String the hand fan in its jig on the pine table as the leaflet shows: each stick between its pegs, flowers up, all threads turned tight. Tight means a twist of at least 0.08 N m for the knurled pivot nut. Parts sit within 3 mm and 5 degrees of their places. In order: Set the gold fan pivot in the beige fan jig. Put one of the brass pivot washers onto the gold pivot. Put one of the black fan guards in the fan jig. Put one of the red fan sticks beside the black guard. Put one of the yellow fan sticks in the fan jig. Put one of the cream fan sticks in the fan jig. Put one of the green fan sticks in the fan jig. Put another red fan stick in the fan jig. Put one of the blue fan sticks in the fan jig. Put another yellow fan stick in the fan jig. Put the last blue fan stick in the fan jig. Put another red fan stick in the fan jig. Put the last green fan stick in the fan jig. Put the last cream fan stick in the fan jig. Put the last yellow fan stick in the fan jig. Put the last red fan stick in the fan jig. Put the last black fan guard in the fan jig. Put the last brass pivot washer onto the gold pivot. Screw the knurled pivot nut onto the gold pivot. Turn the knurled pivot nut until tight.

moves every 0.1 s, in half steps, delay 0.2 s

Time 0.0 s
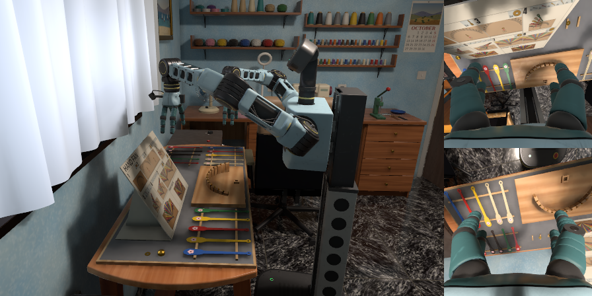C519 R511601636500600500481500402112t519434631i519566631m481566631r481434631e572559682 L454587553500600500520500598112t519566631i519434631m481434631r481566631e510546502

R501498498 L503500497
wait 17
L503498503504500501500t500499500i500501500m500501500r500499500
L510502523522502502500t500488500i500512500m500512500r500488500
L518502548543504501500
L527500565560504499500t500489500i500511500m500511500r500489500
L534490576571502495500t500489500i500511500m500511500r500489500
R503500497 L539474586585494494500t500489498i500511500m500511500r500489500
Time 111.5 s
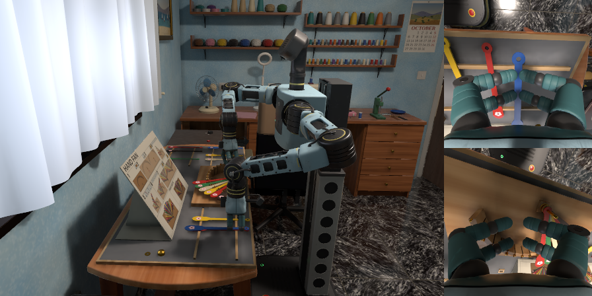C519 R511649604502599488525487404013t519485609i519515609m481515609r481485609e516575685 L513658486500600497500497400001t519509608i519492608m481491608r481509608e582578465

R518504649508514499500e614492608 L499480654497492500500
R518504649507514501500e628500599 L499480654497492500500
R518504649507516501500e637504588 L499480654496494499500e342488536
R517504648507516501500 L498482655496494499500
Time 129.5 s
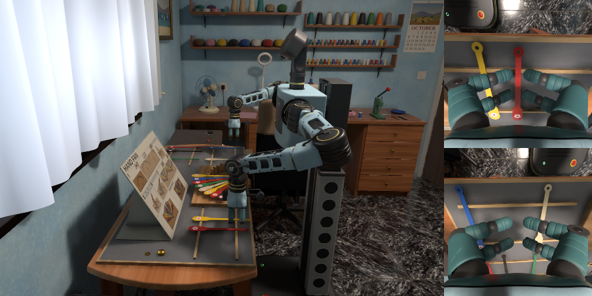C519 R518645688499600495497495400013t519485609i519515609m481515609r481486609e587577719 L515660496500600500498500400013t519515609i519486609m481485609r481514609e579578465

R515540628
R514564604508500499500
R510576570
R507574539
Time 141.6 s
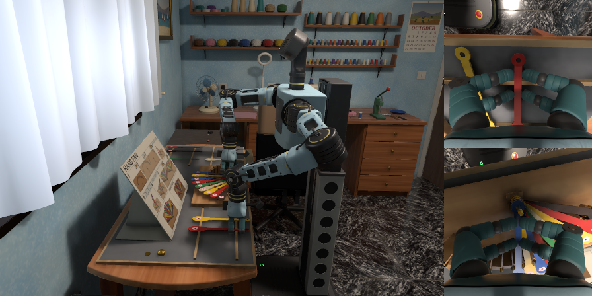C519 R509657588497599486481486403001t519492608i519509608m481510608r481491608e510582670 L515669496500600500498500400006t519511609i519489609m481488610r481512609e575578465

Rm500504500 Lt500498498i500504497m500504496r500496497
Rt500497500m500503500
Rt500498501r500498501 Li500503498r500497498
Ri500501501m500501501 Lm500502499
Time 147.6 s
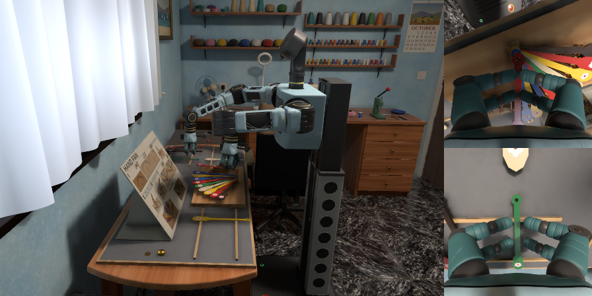C519 R458660668500600499497499400013t519485609i519515609m481515609r481485609e525580697 L510650590495599487464486408001t519509608i519492608m481491608r481509608e505577524

L503508500
L504508498
L503510497
L503512497
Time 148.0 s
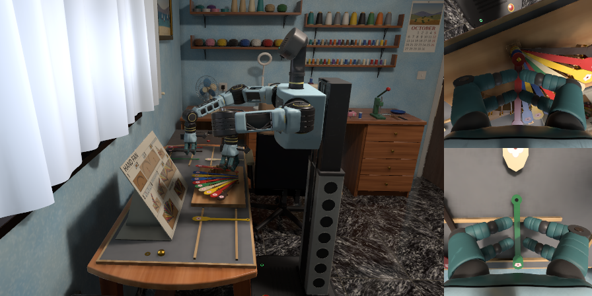C519 R458660668500600499497499400013t519485609i519515609m481515609r481485609e525580697 L510652590495599487464486408001t519509608i519492608m481491608r481509608e505577524

L500512497
L501512498
L501512498
L503512497
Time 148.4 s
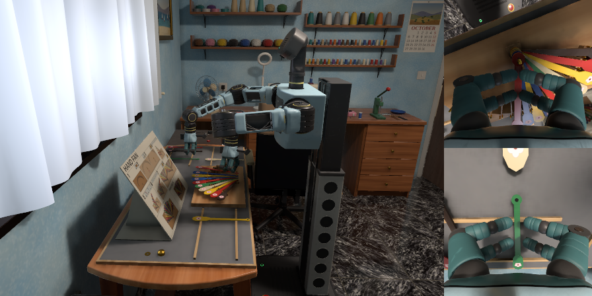C519 R458660668500600499497499400013t519485609i519515609m481515609r481485609e525580697 L510654590495599487464486408001t519509608i519492608m481491608r481509608e505578524

L503512497
hold
L501504498
Lt500498499r500495496
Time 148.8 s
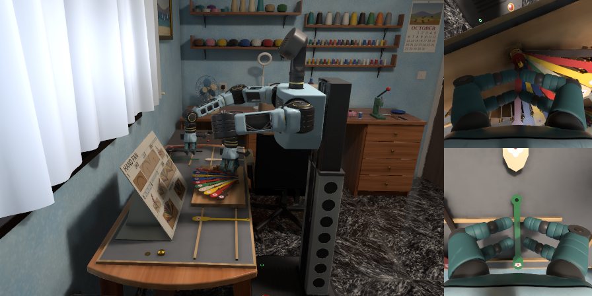C519 R458660668500600499497499400013t519485609i519515609m481515609r481485609e525580697 L510656590495599487464486408001t519509608i519492608m481491608r481509608e505579524

hold
hold
R503512500
R503524500502500501500
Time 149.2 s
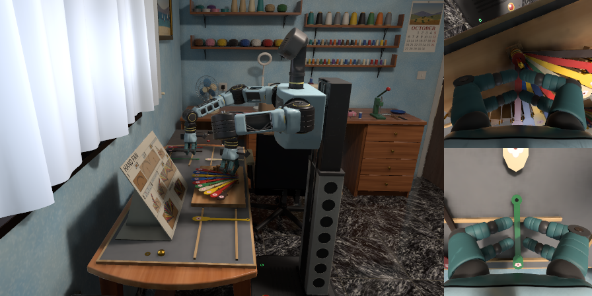C519 R458660668500600499497499400013t519485609i519515609m481515609r481485609e525580697 L510656590495599487464486408001t519509608i519492608m481491608r481509608e505580524

R504536501e490512490
R503538500e492512488 Le497492503
R503534500
R501528498
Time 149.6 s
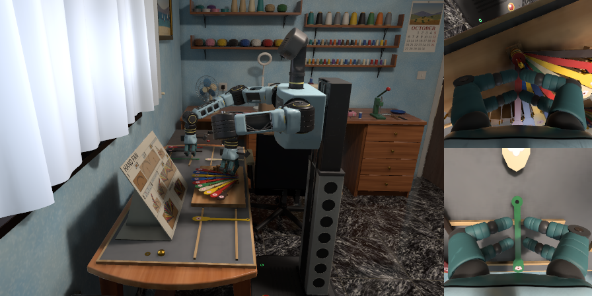C519 R458663669500600500497500400013t519485609i519515609m481515609r481485609e525582697 L510656590495599487464486408001t519509608i519492608m481491607r481509608e505580524

hold
R503508497
hold
hold
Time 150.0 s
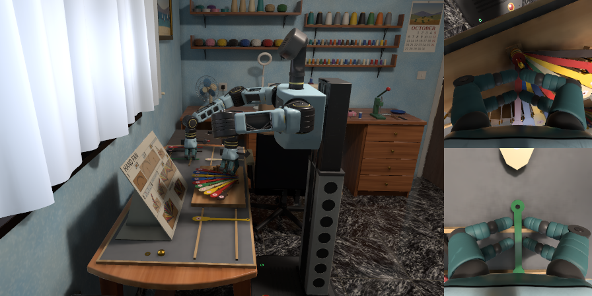C519 R458668669500600500497500400013t519485609i519515609m481515609r481485609e524583695 L510656590495599487464486408001t519509608i519492608m481491607r481509608e505579525

hold
Rt500505500i500495500m500495500r500505500 Lt500498499i500502499m500503499r500496497
Lt500499500i500501500m500501500r500499499
Rt500505500i500495500m500495500r500505500 Lt500501500i500499500m500499500r500501500
Rt500501500m500500499r500500499 Lt500504500i500497500m500497500r500503500
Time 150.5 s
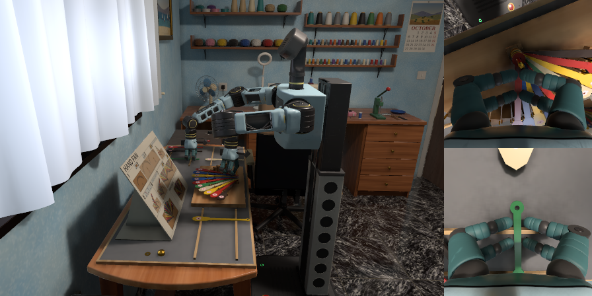C519 R459669669500600500497500400012t519486609i519515609m481514609r481486609e524583695 L510656590495599487464486408001t519509608i519492608m481491607r481509608e505579525

Rt500501499i500498499m500497498r500503498 Lt500505500i500495500m500495500r500505500
Rt500502497i500497497m500495496r500505496
Rt500502498m500495497r500505497 Li500496500
Rr500503498 Lt500501500i500497501m500498501
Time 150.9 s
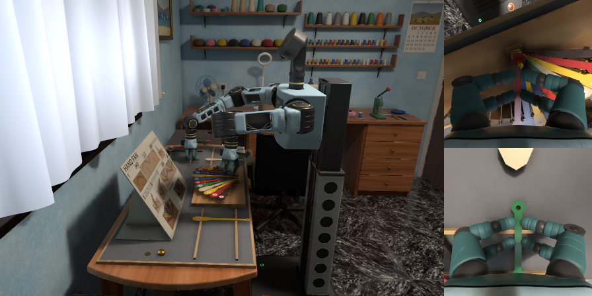C519 R459669669500600500497500400005t519489610i519511609m481512609r481488609e524583695 L510656590495599487464486408006t519512608i519490608m481489608r481512608e505579525

Rm500498500
Rt500501500i500498500r500503500
Rt500502500m500497499r500503499 Lm500499501
Rt500502499i500497499m500496498r500504498
Rt500503499i500496498m500495497r500505497
hold
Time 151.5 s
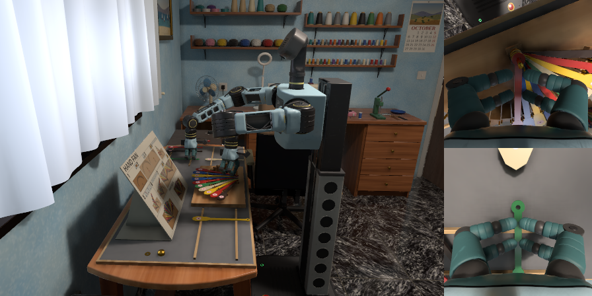C519 R459668669500600500497500400001t519492608i519509608m481509608r481491608e524583696 L510656590495599487464486408013t519514609i519485609m481485609r481514609e505579525

hold
R504480498 L501476498
R506456492 L502452494
R521432471497504500500 L504424473502498501500
R539422442497510500500 L507412447503494500500
R561432413496516499500e515470517 L511424411504490498500
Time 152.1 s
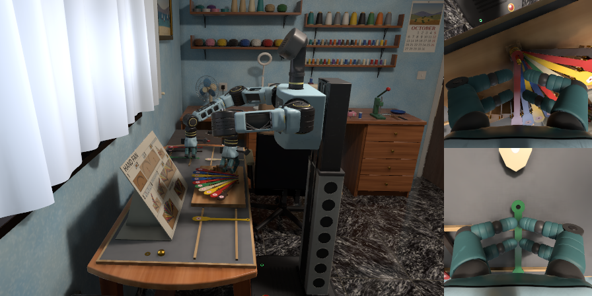C519 R459665668500600500497500400001t519492608i519509608m481509608r481491608e525582696 L510652590495599487464486408013t519514609i519485609m481485609r481515609e505577524

R574450393496520499500e505474509 L512446381504486498500
R581466381493524499500e502478504 L512472361504484498500
R585478376493526499500 L514490352504484498500
R586480374493526499500 L514496349505482497500e607498350
